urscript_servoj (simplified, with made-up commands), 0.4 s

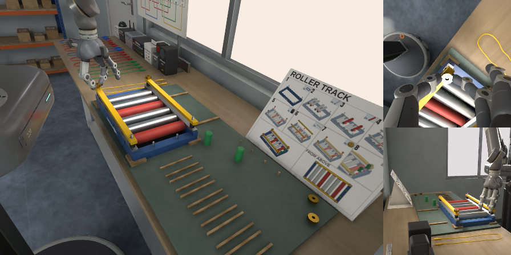R joints -57 44 23 103 -38 44 29, 203 526 943, 0 0 -100, 57 82 0, 21, tips 0 -23 176, 30 94 177, 0 21 177, -30 96 176. Torso joints 870. Base. Camera 341 -391 1363, 24 78 -58, 97 -24 8
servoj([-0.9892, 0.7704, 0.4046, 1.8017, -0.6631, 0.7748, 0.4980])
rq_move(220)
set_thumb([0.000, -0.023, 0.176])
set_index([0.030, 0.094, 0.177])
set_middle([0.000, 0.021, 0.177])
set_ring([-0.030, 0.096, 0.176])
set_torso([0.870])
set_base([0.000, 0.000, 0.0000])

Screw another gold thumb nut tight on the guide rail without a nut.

servoj([-1.1230, 0.7385, 0.2333, 1.8050, -0.4640, 0.7297, 1.2141])
rq_move(245)
set_thumb([0.000, -0.010, 0.171])
set_middle([0.000, 0.001, 0.170])
set_base([0.000, 0.000, 0.0005])
